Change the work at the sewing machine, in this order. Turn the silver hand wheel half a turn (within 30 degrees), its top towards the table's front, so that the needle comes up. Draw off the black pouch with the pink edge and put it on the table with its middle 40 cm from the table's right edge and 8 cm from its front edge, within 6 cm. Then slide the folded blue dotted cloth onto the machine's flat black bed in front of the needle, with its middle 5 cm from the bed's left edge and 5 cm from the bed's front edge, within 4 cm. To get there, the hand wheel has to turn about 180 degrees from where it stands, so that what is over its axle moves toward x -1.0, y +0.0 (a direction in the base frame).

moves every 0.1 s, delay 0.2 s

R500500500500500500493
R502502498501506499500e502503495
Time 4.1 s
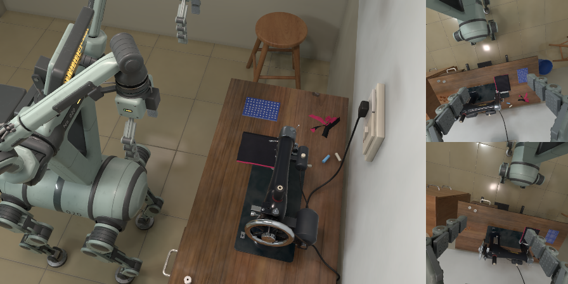C553 R460688395500600500524500597116e389667368 L483680481500600500523500597116e424659526

R505505495504515499486
R508509492507524499500e502510485
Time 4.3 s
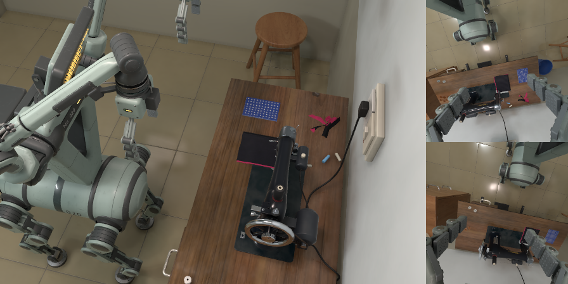C553 R460688395501600500527499596116e390667368 L483680481500600500524500597116e424659526

R511511490508532498483e502513481
R513512488510538499500e502516478
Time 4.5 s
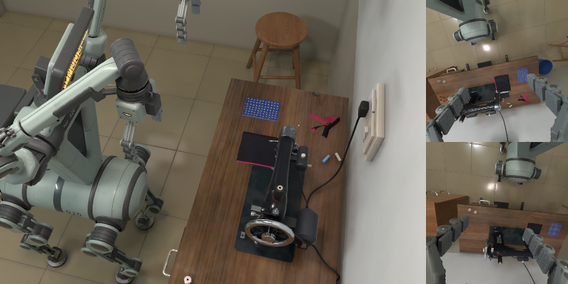C553 R462690393502600505544494590101e390669365 L483680481500600500524500597116e424659526

R515514488512542501490e500516479
R516515486514544503500e499515480
